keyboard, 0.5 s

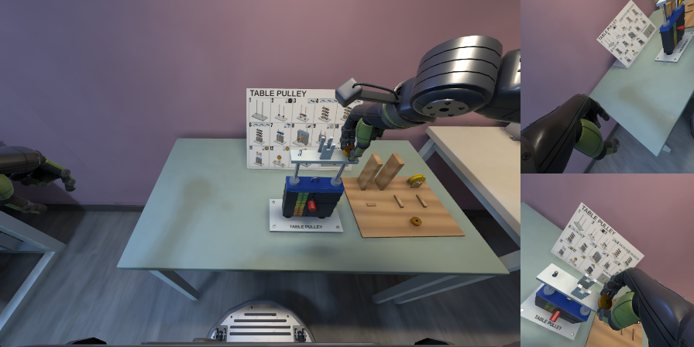R 200 289 324, -1 100 -1, 4 1 100, 20, tips 15 29 124, 24 63 125, 6 64 125, -10 40 58, -21 40 53. L -395 308 213, 1 100 0, -43 1 -90, 23, tips 15 -20 125, 15 -74 125, 6 -43 74, -10 -40 66, -21 -39 60. Base. Head 0 49. Camera 585, 0 75 66, 100 0 0

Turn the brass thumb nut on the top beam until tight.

R> a1 f1 e43 thumb -2 -20 6 index 1 9 2 middle 0 10 3 ring 0 0 -1 little -1 1 0 L> a1 f1 w1 x1
